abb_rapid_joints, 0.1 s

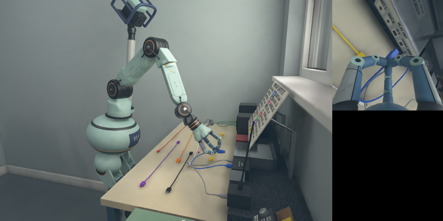R joints 22 41 108 -51 -22 98, 582 -179 65, 65 2 -76, 34 -90 27, 1, tips 0 -9 133, 5 3 130, -8 6 133. Torso joints 286. Base. Camera 692 -1206 487, -32 92 -21, 95 32 -3
MoveAbsJ [22.2,40.9,108.2,-51.3,-22.3,98.1], vmax, fine, tool0;
g_MoveTo 0.7;
Set_thumb [0.0,-8.8,132.7];
Set_index [5.4,3.3,130.4];
Set_middle [-7.7,6.3,132.7];
Set_torso [285.6];
Set_base [0.0,0.0,0.0];

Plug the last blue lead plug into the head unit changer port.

MoveAbsJ [20.7,43.5,104.8,-45.2,-20.5,95.7], vmax, fine, tool0;
g_MoveTo 0.0;
Set_thumb [0.0,-2.6,128.1];
Set_index [-0.5,-0.5,126.1];
Set_middle [1.2,-0.5,125.4];
Set_base [-0.1,0.0,0.0];
